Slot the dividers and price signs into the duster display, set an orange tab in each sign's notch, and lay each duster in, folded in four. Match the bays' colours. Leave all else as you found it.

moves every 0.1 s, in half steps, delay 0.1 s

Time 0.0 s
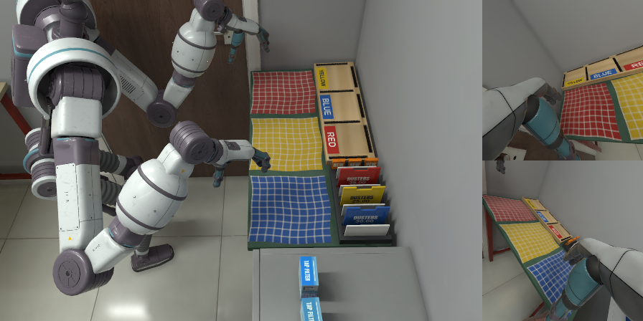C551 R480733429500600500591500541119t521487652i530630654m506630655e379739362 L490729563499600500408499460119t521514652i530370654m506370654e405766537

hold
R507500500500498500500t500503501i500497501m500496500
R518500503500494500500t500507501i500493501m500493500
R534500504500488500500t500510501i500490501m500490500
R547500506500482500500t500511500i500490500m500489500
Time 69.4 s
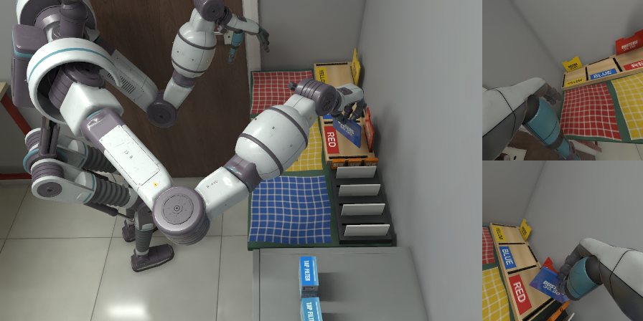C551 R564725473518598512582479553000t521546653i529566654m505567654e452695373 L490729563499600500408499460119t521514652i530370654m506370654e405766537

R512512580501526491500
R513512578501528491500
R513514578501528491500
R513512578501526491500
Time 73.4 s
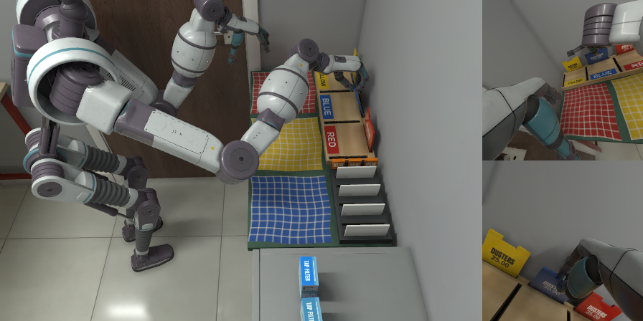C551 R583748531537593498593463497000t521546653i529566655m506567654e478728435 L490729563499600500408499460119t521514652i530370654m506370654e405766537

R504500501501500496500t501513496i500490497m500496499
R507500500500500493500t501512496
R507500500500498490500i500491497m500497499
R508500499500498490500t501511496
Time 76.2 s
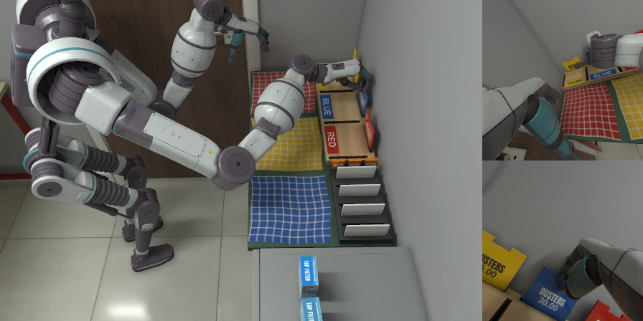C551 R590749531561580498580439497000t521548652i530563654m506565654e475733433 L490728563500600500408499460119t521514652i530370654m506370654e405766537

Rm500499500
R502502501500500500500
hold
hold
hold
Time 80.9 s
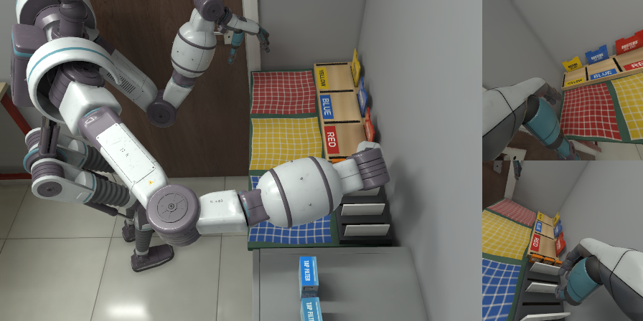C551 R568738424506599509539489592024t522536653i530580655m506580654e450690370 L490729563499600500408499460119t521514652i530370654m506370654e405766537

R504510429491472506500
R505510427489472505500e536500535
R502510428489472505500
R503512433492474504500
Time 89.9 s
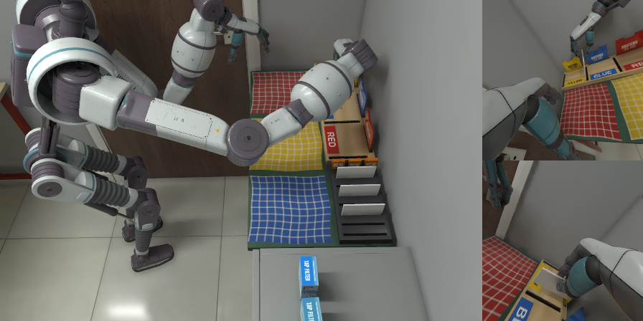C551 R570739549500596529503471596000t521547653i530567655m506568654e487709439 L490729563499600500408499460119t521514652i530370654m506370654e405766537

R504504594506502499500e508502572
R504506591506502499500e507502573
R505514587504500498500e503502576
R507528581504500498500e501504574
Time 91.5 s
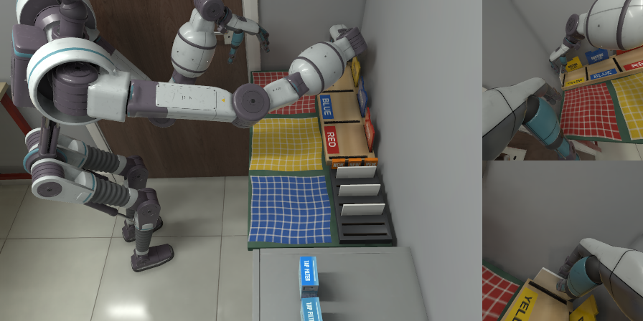C551 R573752588501594534503466594000t521547653i530567655m506568654e489711475 L490729563499600500408499460119t521514652i530370654m506370654e405766537

R499506502
R499506502
R499508502
R500506500
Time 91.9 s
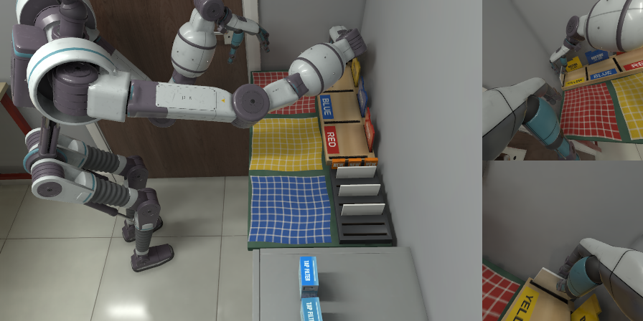C551 R573753588501594534503466594000t521547653i530567655m506568654e488712476 L490729563499600500408499460119t521514652i530370654m506370654e405766537

R500506500
R500506500
R499506502498500499500
R500506503
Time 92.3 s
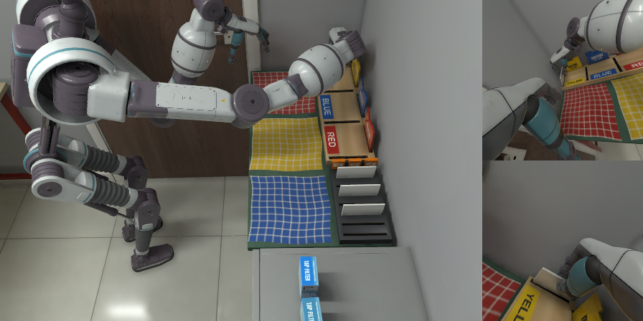C551 R573755588501594534503466594000t521547653i530567655m506568654e488712476 L490729563499600500408499460119t521514652i530370654m506370654e405766537

R502504501
R500506500
R500506500
hold
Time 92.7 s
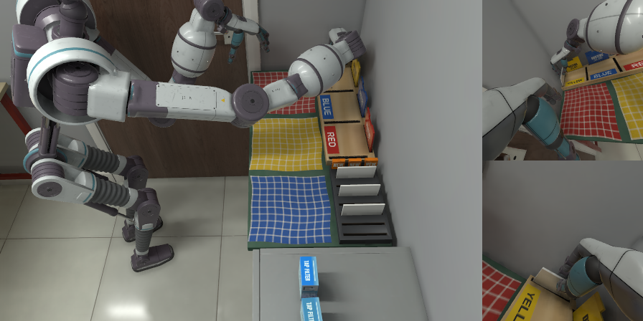C551 R573756589501594534503466594000t521547653i530567655m506568654e488713477 L490729563499600500408499460119t521514652i530370654m506370654e405766537

hold
hold
R500500500503500500500t502516495
R499500502506500499500t502515495i499488495
R500502503508500499500
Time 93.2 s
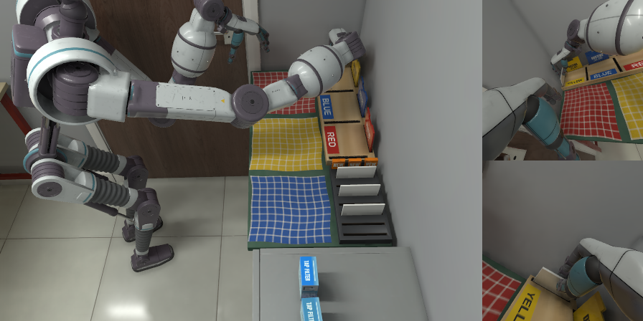C551 R573756589501594535503465594000t521547653i530567655m506568654e488713477 L490729563499600500408499460119t521514652i530370654m506370654e405766537

R500500503510500500500t502514495
R499502504510500500500i500489496m501496498
R501502506510500500500t502513496
R501504506510500500500
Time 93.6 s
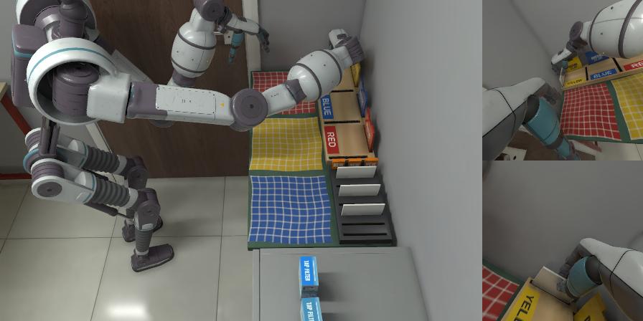C551 R573756590502591541503459591000t521547653i529567655m506568654e487716476 L490729563499600500408499460119t521514652i530370654m506370654e405766537

R499504504510500500500
R499504504510500500500
R499502504510500500500
R499504504510500500500
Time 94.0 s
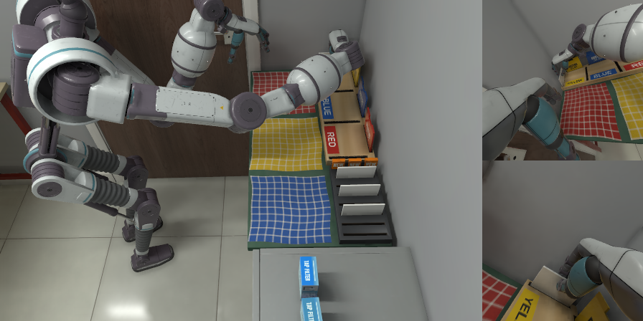C551 R573756591502588548503452588000t521547653i529567656m506569655e486719476 L490729563499600500408499460119t521514652i530370654m506370654e405766537

R499504504510500500500
R501506506510498500500
R500506507512500501500
R498504506510500500500
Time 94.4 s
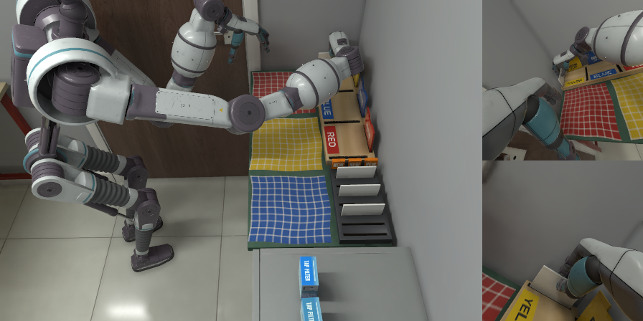C551 R574757591502585553503447584001t522547653i529568656m506569655e484721477 L490728562499600500408499460119t521514652i530370654m506370654e405766537

hold
R499500504
hold
hold
R499502504
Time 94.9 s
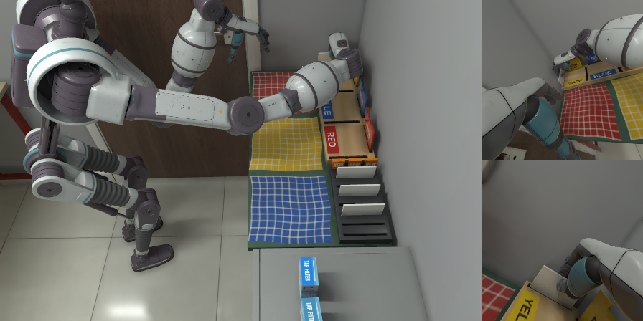C551 R573757591502583555503445583001t521547653i529569656m506569655e484723477 L490728562499600500408499460119t521514652i530370654m506370654e405766537

R499504504
R498506506
R498506506
R499506504
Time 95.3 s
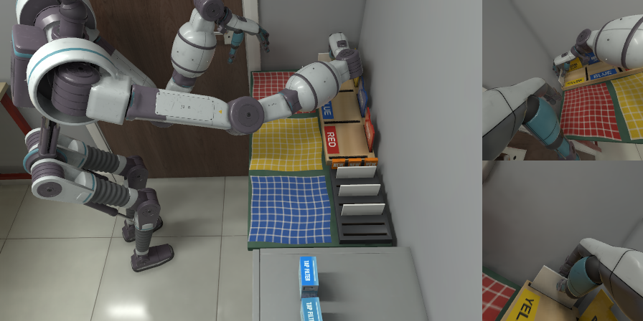C551 R573758591502583555503445583001t521547653i529569656m506569655e483723477 L490728562499600500408499460119t521514652i530370654m506370654e405766537

R499506504
R499506504
R499506504
R499506504t502512496
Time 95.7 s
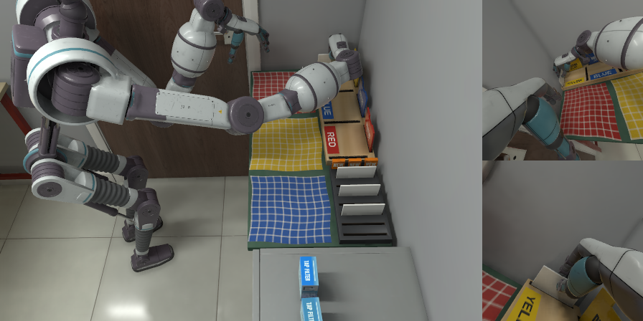C551 R573759591502583555503445583001t521547653i529569656m506570655e483723478 L490728563499600500408499460119t521514652i530370654m506370654e405766537

R499508504
R499510504
R499510504
hold
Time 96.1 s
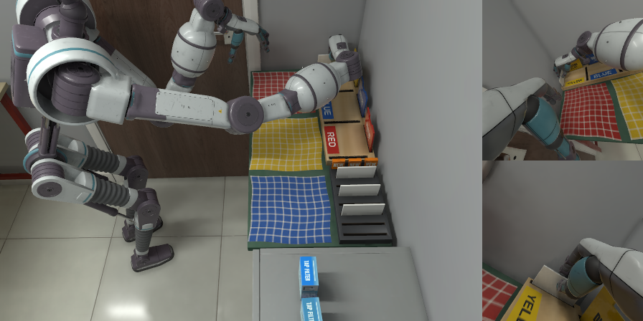C551 R574760592502583556503444583002t522547653i529569656m506570655e483724478 L490728563499600500408499460119t521514652i530370654m506370654e405766537

R502502501500500500500
R500502503
hold
R499502502
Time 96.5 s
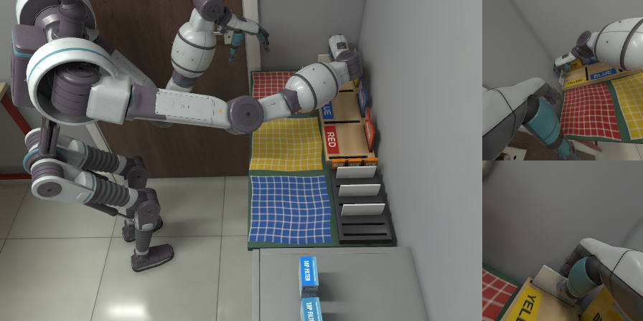C551 R574760592502584555503445583002t522547653i529569656m506570655e483723478 L490729563499600500408499460119t521514652i530370654m506370654e405766537

hold
hold
R500500500500500500500
hold
hold
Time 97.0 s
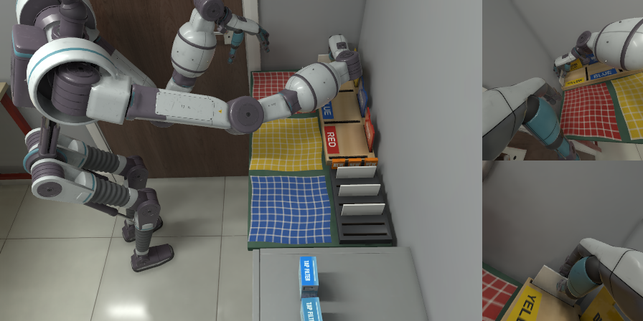C551 R574760592502584555503445584002t522547653i529569656m506570655e483724478 L490729563499600500408499460119t521514652i530370654m506370654e405766537

hold
Rt502511497m500494497
Rt501506499i500492498m500497499
R499502502504500501500t500501500i500499500m500499500
Rt500499500i500501500m500501500
R499504502503498500500
Rt500499499i500500499m500501499
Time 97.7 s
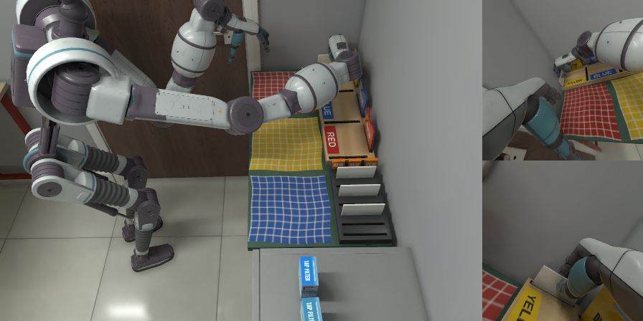C551 R573760592502583556504444583004t521546653i530571657m506571656e483724478 L490728563499600500408499460119t521514652i530370654m506370654e405766537

Ri500500499m500501499
Rt500497500i500502500m500503500
Ri500503500
Rt501497500
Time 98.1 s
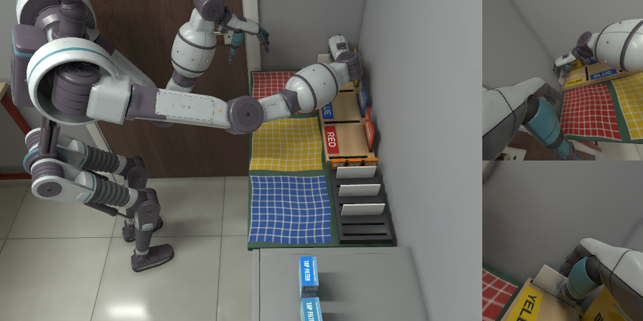C551 R573761592502583556503444583007t521545653i530572656m506573655e483724479 L490729563499600500408499460119t521514652i530370654m506370654e405766537

Rt500499500i500501499m500500499
Rt500501500m500499499
hold
Ri500499499
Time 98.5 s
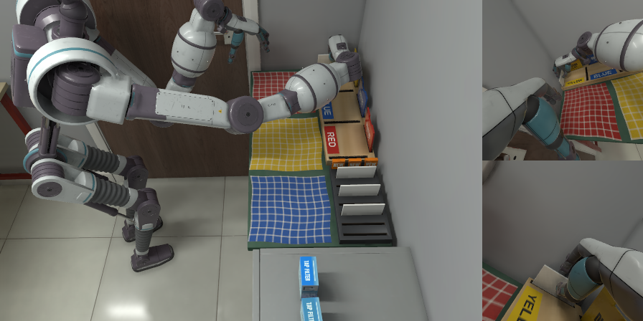C551 R573761592502583556503444583011t521542653i530574655m506574654e483724479 L490729563499600500408499460119t521514652i530370654m506370654e405766537

hold
Ri500499500
R500496500
R500488497
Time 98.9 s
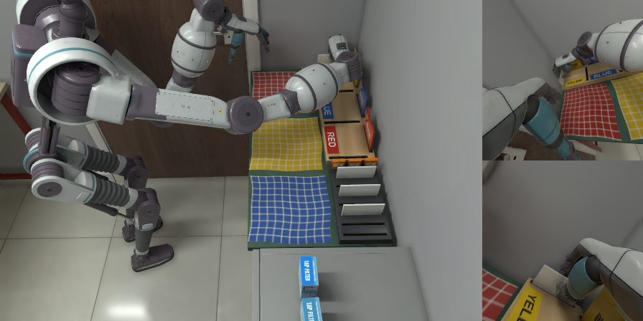C551 R573761592502583556503444583009t521544653i530573655m506573654e483724479 L490729563499600500408499460119t521514652i530370654m506370654e405766537

R500480497
R501478498
R500478500
R500480500
